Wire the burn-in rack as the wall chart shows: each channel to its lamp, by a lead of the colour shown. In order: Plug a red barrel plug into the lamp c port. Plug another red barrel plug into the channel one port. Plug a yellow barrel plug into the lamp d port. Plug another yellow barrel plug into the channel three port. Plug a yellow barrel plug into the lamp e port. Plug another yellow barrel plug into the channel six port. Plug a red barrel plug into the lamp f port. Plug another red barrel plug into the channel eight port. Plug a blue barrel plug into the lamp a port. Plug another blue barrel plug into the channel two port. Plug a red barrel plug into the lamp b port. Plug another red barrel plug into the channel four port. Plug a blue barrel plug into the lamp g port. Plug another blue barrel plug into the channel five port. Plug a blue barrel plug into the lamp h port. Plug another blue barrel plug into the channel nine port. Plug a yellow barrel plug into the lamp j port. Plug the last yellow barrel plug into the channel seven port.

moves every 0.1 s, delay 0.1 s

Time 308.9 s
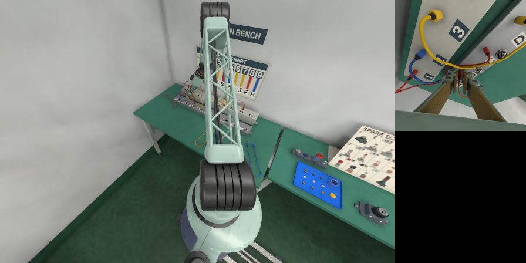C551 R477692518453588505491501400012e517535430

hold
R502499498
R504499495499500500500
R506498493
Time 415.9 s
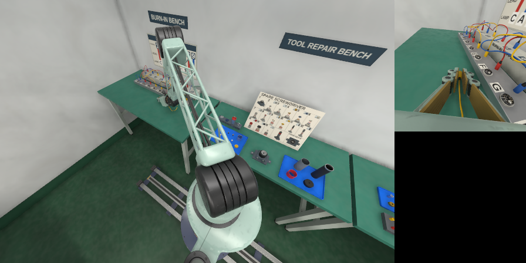C551 R405705521441546566575500566012e467554428

R507484499
R513471498
R519461496
R524454495500497499500
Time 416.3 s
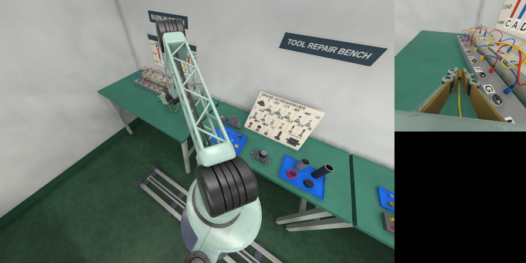C551 R410693520442546567575500566012e472543426

R527452495501495499500
R528454494501492498500
R530455493502490498500
R532456493503488497500
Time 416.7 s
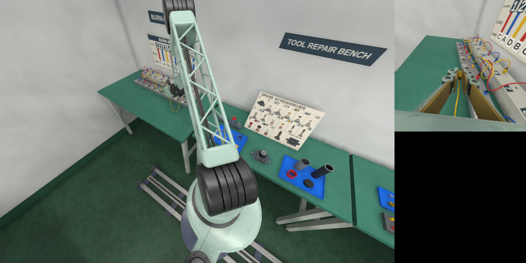C551 R422673517438546563569495572012e485524421

R533459493505485496500
R532462494506483495500
R530466495506482494500
R526471496506482493500
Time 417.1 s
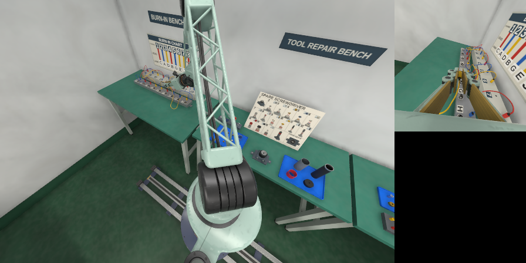C551 R437654514428547551549481585012e502511417

R524475498506483493500
R522478498506483493500
R521479499507483493500
R520480501508484492500
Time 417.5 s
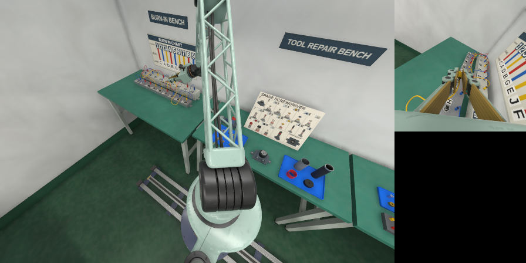C551 R446645513423551538524467591012e513505414

R518482502508484492500
R516483503508485491500
R515484504508485491500
R514486505508486491500
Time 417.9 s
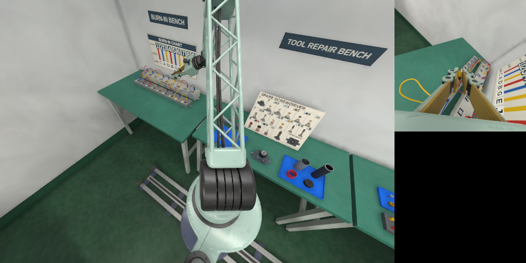C551 R453637515422557527498455589012e518502412

R513488507508486491500
R511488507509486491500
R509489509509487491500
R508491510509487490500
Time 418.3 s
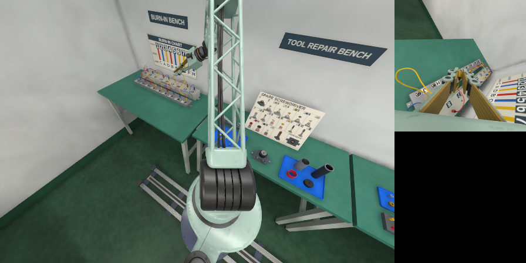C551 R457633517425563520476446581012e520502412

R507493512509487490500
R505493513510488490500
R504494514510488490500
R503495514510489490500
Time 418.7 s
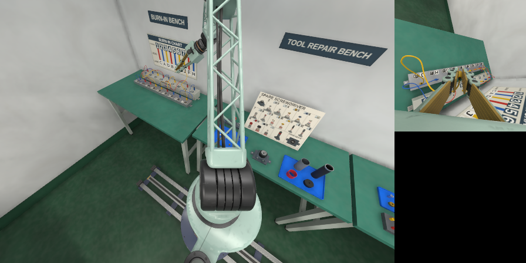C551 R460630524433573515450441564012e518503413

R503497516510489490500
R502498517510489489500
R501499518511489489500
R499501518511489489500
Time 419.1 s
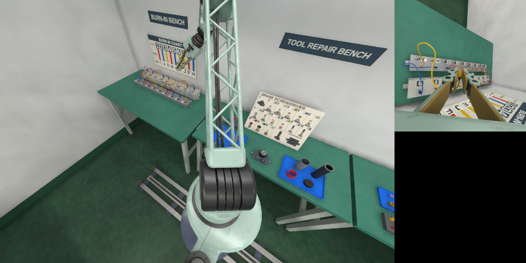C551 R461629530441579514433442547012e515505414

R499502519511489489500
R498503520511489489500
R497504520511490489500
R497505519511490488500
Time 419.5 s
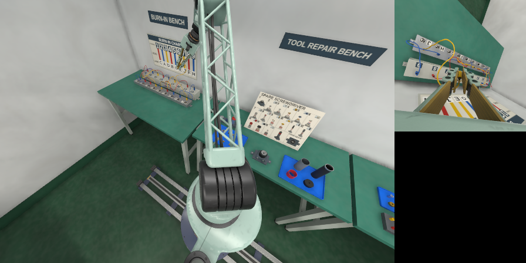C551 R460630539453586517416450522012e509509417

R497506519511490488500
R496507519512490488500
R495508518512490488500
R496508518512491487500
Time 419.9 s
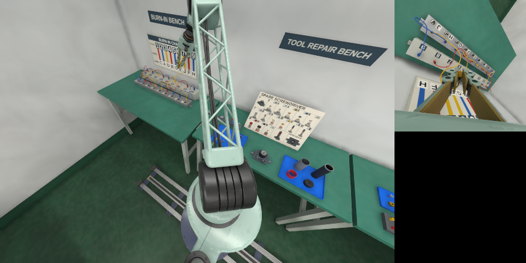C551 R459633548464590524407463500012e503513418

R496510519511491487500
R495512519511491487500
R495515519511491487500
R495518518512491487500
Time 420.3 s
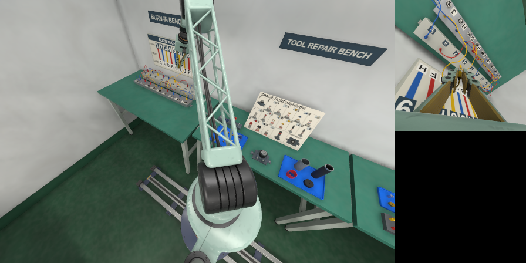C551 R457639556477591533403482481012e496517420

R497522518512491487500
R499526515510492488500
R501527509508495491500
R503522503506497495500
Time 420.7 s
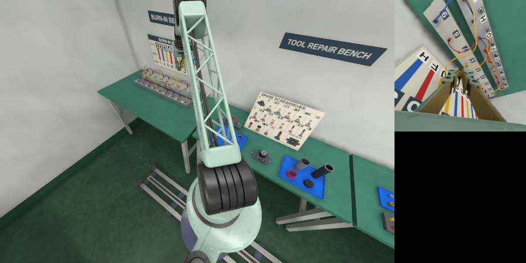C551 R457649562486590542405499470012e491522422

R504515499
R503509498501500499500
hold
hold
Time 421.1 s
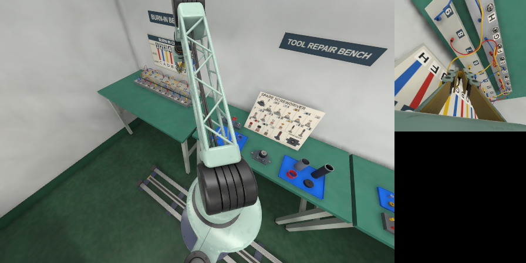C551 R458652561487589544405501469012e490522422

hold
R500501499
hold
hold
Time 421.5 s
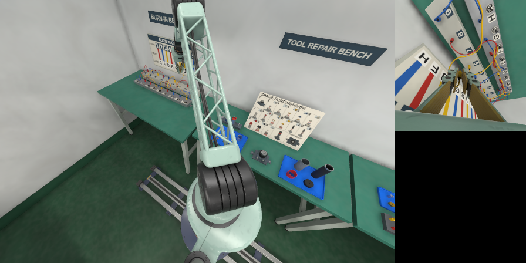C551 R458652561487589544405501469012e490522422

hold
hold
R500510500
R500523500
R500537501
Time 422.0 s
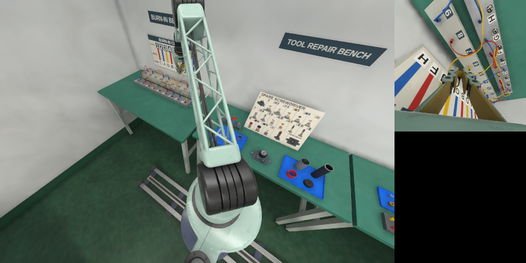C551 R458657561487589543405501469012e490525423

R501543500
R501541499
R501534499
R500524499
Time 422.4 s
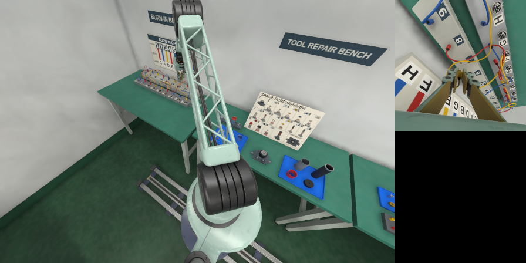C551 R458674561487589544405501469012e489534427

R500517500
R500511500
R500506500
R500503500
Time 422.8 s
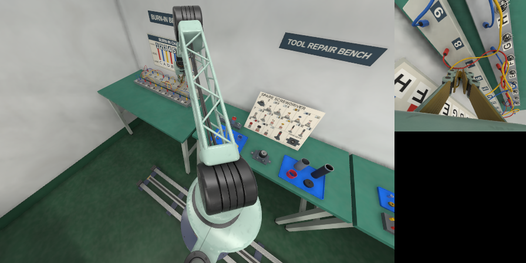C551 R458680561487589544405501469012e489538429

hold
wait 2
R500503500501500501500
R501505500502500502500
R501506500
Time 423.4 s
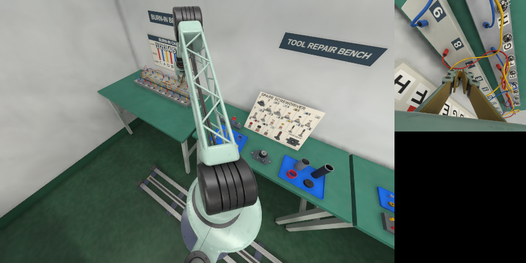C551 R458681561486588545405501469012e489538429

R501505499
R500506500
R500507500
R500509500
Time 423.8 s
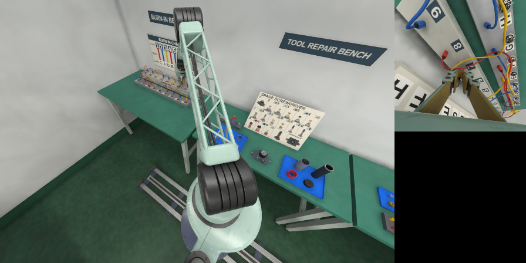C551 R459683561486588546405500469012e489539429

R500512500
R501512500
R501511500
R501505500
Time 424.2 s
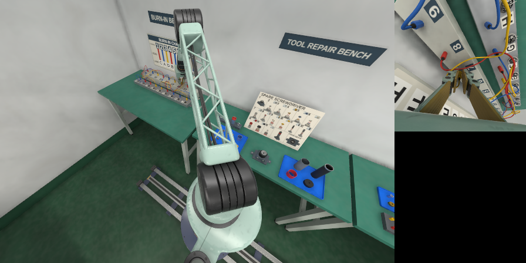C551 R459685561485587547405500469012e489540430

R500500500
R500499500
hold
hold
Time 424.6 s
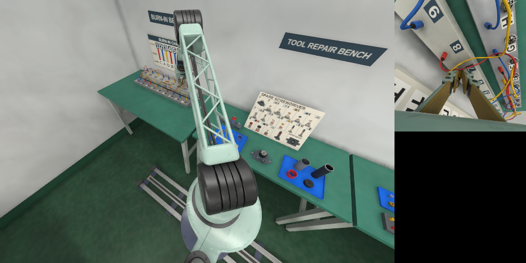C551 R459685561486588545405501469012e489540430

R501499500501500500513
hold
hold
hold
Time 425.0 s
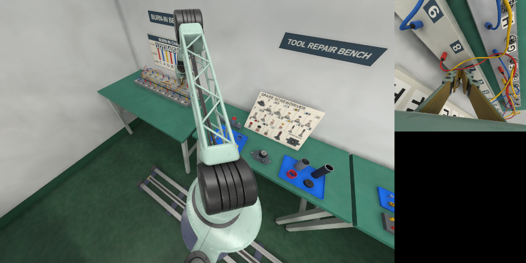C551 R459685561486588546405501469017e489540430

hold
hold
R500495499
R501485497
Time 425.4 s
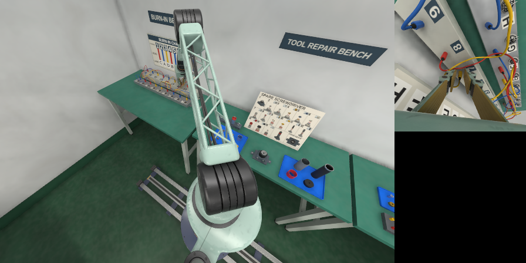C551 R459684561486588546405501469026e489539429

R501471494
R500460490
R499454487
R497452485
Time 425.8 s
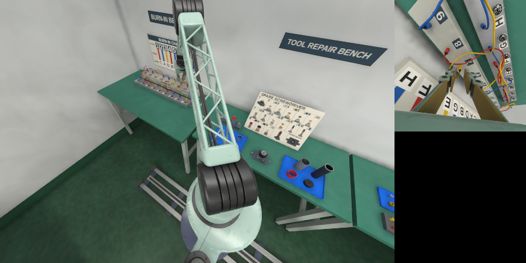C551 R459668557486587547405501469026e490526423

R495454483
R492456480498500500500
R488458478496500499500
R485459476494500498500
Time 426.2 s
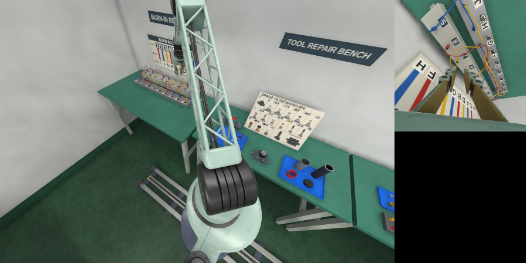C551 R456649549486588546405501469026e489510414

R481463474492500497500
R479465472490500497500
R476470470489500497500
R473474467489500497500
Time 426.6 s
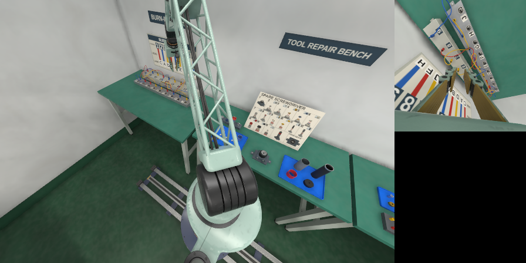C551 R447633537489593536405501470026e484500405

R471479465490499497500
R469485464492499497500
R472490467494500498500
R478494473
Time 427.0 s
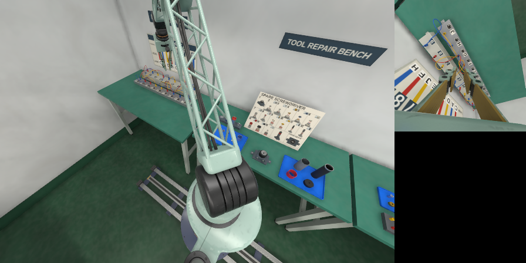C551 R435626522492596527405501469026e477494398

R485497481
R490499488
R494500494
hold
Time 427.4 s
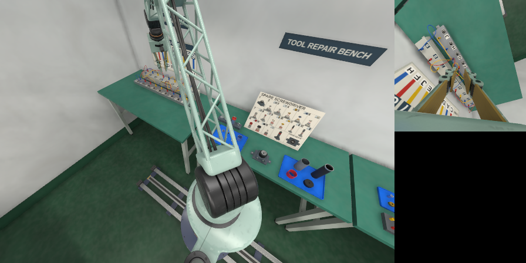C551 R430625516493596526405501469026e475491395

hold
R500501500499500500500
hold
R500500500
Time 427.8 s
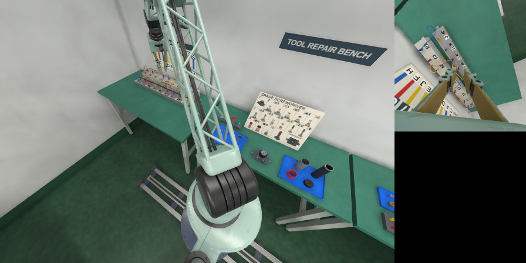C551 R430625516493597525405501469026e475492395

hold
hold
hold
hold
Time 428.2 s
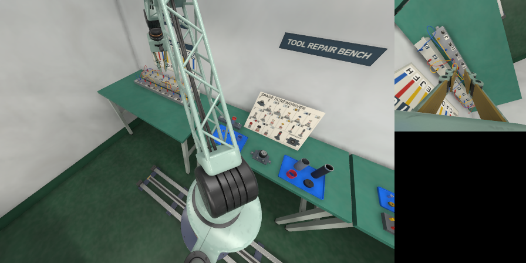C551 R430625516493597525405501469026e475492395

hold
hold
hold
hold
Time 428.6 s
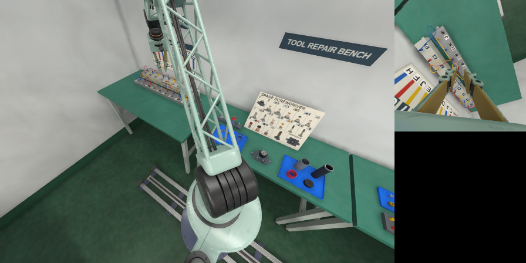C551 R430625516493597525405501469026e475492395

done
